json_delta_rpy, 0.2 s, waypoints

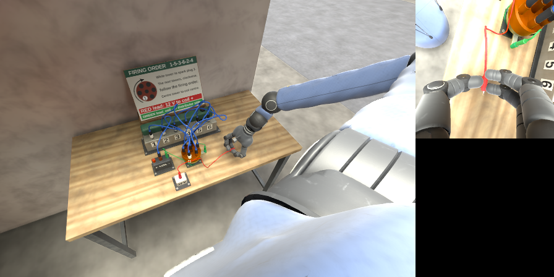R 502 -522 92, 26 26 -93, 96 -7 25, 3, tips 0 -14 159, 15 9 161, -15 13 160. Base. Head -38 50. Camera 113 -59 899, 51 -40 -77, -62 -78 0

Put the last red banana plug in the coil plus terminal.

{"arm": {"position": {"x": -6.1, "y": 30.8, "z": 27.6}, "rotation": {"roll": 7.5, "pitch": -7.5, "yaw": -2.2}, "grip": 0.00, "thumb": {"thumb_x": 0.0, "thumb_y": 6.4, "thumb_z": -3.5}, "index": {"index_x": 0.0, "index_y": -5.5, "index_z": -3.5}, "middle": {"middle_x": 0.0, "middle_y": -5.5, "middle_z": -2.6}}, "base": {"forward": -0.1, "left": -0.1, "turn_left": 0.0}, "head": {"pan": 0.2, "tilt": 0.1}}
